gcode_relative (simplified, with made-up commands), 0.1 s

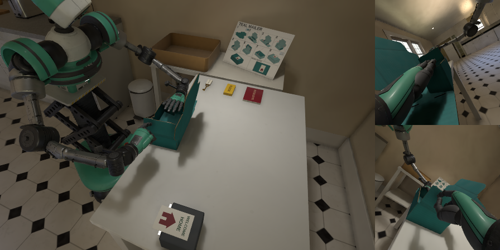R 551 -177 845, 1 61 -79, 1 79 61, 0, tips 32 78 95, 29 111 121, 5 41 64, -9 38 58, -22 38 55. L 513 92 760, -3 -69 -73, -19 72 -67, 28, tips 50 -105 74, 27 -144 97, 4 -153 101, -18 -145 98, -40 -124 84. Base. Camera 924 -643 1476, -28 67 -69, 92 39 1

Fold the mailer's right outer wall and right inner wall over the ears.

T1 M100 (thumb) -2.0 -19.0 16.0
T1 M100 (index) -3.0 -1.2 1.2
T1 M100 (middle) 0.0 0.0 17.0
T1 M100 (ring) 0.1 -3.9 10.6
T1 M100 (little) 0.6 -2.0 3.5
T2 G91 G1 X0.0 Y0.0 Z0.0 A0.0 B0.0 C0.0 S29.5
